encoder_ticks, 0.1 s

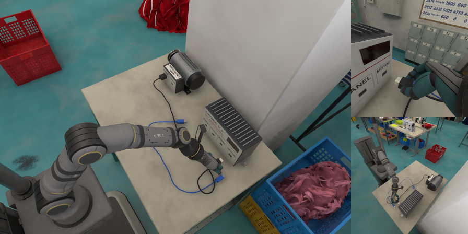R joints 9 29 -2 99 -67 33 144, 584 -179 58, 53 0 -85, -1 -100 -1, 18, tips 13 26 104, 17 57 105, 4 57 105. Torso joints 494. Base. Camera 230 -362 925, 33 43 -84, 82 -57 3
2146,2379,2027,3178,1290,2428,3686,18,13,26,104,17,57,105,4,57,105,494,0,0,2048

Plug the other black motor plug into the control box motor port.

2140,2391,2029,3158,1302,2450,3689,3,14,41,99,17,45,101,4,52,102,494,0,0,2048
